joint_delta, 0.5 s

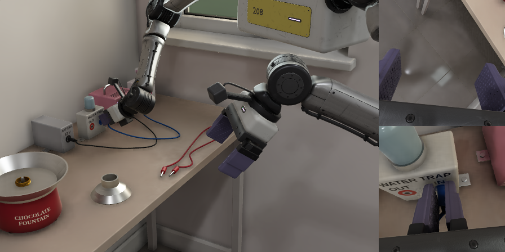R joints -12 66 -45 99 -13 -78 -44, 267 -589 57, 32 -79 -53, -93 -37 0, 12. L joints 23 50 -22 124 -120 77 19, 481 255 333, 46 -40 -79, -46 -87 18, 94. Torso joints 468. Base. Camera 1053 905 769, -55 -73 -41, -79 61 -2

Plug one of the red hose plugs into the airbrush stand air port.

R497507500513505497497512 B500500500
